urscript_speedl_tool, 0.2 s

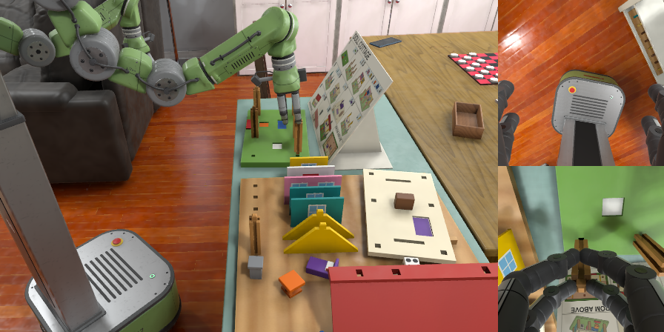R 95 537 998, 14 99 -2, 7 1 100, 0, tips 18 -7 146, 18 6 146, -18 12 147, -18 -12 147. L -405 552 1365, 0 100 0, 82 0 -57, 126, tips 18 74 147, 18 -74 147, -18 -74 147, -18 74 147. Base. Camera 679, -2 57 82, 100 4 0

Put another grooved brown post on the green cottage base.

speedl(in_tool([0.005, -0.001, 0.015, 0.00, 0.00, 0.00]), a=5) # right
rq_move(255) # right
set_thumb([0.000, 0.000, 0.000]) # right
set_index([0.000, 0.000, 0.000]) # right
set_middle([0.000, 0.000, 0.000]) # right
set_ring([0.000, 0.000, 0.000]) # right
speedl(in_tool([0.000, 0.000, 0.000, 0.00, 0.00, 0.00]), a=5) # left
rq_move(0) # left
set_thumb([0.000, 0.000, 0.000]) # left
set_index([0.000, 0.000, 0.000]) # left
set_middle([0.000, 0.000, 0.000]) # left
set_ring([0.000, 0.000, 0.000]) # left
set_base([0.000, 0.000, 0.00])
